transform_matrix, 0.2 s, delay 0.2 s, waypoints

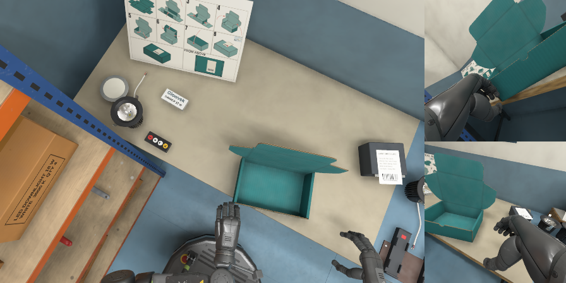R 440 -192 898, 9 49 -87, 98 13 17, 70, tips 15 4 124, 21 89 125, 4 89 125, -13 90 121, -27 90 109. L 388 126 789, 55 21 -81, -75 -29 -59, 14, tips 16 -35 123, 21 -63 124, 4 -65 124, -13 -65 122, -28 -67 109. Base. Camera 367 205 1762, 20 10 -97, 48 -88 1
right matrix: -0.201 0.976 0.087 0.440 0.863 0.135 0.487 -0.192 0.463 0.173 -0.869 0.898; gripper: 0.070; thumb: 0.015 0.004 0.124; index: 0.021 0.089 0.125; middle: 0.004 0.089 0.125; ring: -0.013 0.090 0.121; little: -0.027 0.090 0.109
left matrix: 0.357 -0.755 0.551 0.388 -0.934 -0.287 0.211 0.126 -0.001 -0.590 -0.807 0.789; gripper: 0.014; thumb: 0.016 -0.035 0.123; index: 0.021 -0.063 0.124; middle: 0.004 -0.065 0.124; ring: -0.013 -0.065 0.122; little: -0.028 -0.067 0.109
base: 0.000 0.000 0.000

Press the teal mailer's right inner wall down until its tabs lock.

right matrix: -0.201 0.976 0.086 0.441 0.863 0.135 0.487 -0.192 0.463 0.172 -0.869 0.898; middle: 0.004 0.090 0.125; ring: -0.013 0.089 0.121; little: -0.027 0.091 0.109
left matrix: 0.355 -0.756 0.550 0.448 -0.935 -0.286 0.210 0.152 -0.002 -0.589 -0.808 0.788; gripper: 0.020; thumb: 0.015 -0.029 0.124; index: 0.021 -0.065 0.125; middle: 0.004 -0.065 0.125; little: -0.028 -0.066 0.109
